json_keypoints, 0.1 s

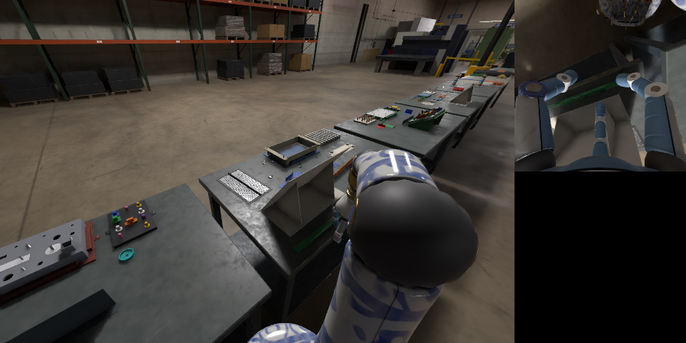R 358 -228 1067, 0 0 -100, 47 88 0, 61, tips 0 -46 147, 30 18 147, -30 18 147. Base. Head -13 34. Camera 27 131 1568, 81 -19 -56, -23 -97 0
{"arm": {"points": [357.6, -228.5, 1186.6, 338.6, -263.8, 1066.4, 376.9, -192.3, 1066.8], "thumb": [0.0, -45.6, 147.1], "index": [30.3, 17.6, 147.1], "middle": [-30.3, 17.5, 147.1]}, "base": [0.0, 0.0, 0.000], "head": [-0.230, 0.591]}

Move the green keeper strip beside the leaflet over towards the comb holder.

{"arm": {"points": [375.9, -231.7, 1171.2, 360.1, -255.4, 1051.1, 392.9, -207.3, 1051.3], "thumb": [0.0, -32.9, 146.1], "index": [19.3, 10.6, 146.2], "middle": [-19.4, 10.6, 146.2]}}
